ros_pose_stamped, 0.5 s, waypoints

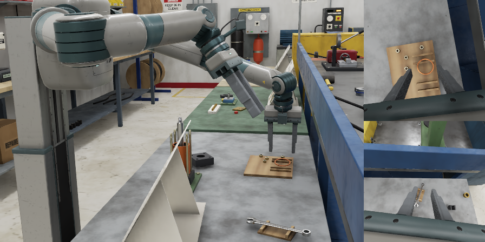R 654 -343 333, 57 -10 -82, -18 -98 0, 38. L 739 189 73, 1 20 -98, 100 -9 -1, 71. Base. Camera 676 -1420 561, -19 95 -23, 98 19 -3
right_pose: {position: {x: 0.6535, y: -0.3427, z: 0.3329}, orientation: {x: 0.950, y: -0.084, z: 0.301, w: 0.028}}
right_gripper: {position: 0.0384}
left_pose: {position: {x: 0.7386, y: 0.1887, z: 0.0727}, orientation: {x: -0.734, y: -0.672, z: -0.072, w: 0.070}}
left_gripper: {position: 0.0707}
base: {forward: 0.0000, left: 0.0000, turn_left: 0.000}

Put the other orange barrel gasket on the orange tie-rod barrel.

right_pose: {position: {x: 0.6537, y: -0.3426, z: 0.3328}, orientation: {x: 0.950, y: -0.084, z: 0.301, w: 0.028}}
left_pose: {position: {x: 0.7412, y: 0.1920, z: 0.0267}, orientation: {x: -0.733, y: -0.673, z: -0.071, w: 0.065}}
base: {forward: 0.0001, left: 0.0001, turn_left: 0.000}
